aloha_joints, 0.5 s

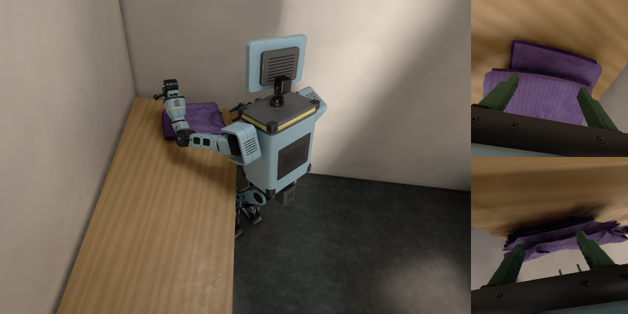R joints 30 32 -28 113 64 -55 -35, 451 -90 74, 35 77 -54, -91 42 0, 80. L joints 74 24 -22 78 34 -115 81, 604 316 194, 13 2 -99, 90 -41 11, 90. Torso joints 458. Base. Camera -512 907 1436, 39 -46 -80, -61 -78 16
[1.289, 0.411, -0.377, 1.361, 0.599, -2.015, 1.413, 0.82, 0.528, 0.553, -0.486, 1.972, 1.119, -0.956, -0.615, 0.72, 0.458, 0.000, 0.000, 0.000]

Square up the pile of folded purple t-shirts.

[1.457, 0.395, -0.503, 1.022, 0.622, -1.892, 1.317, 0.82, 0.530, 0.523, -0.510, 1.923, 1.104, -0.931, -0.645, 0.72, 0.458, 0.000, 0.000, 0.000]
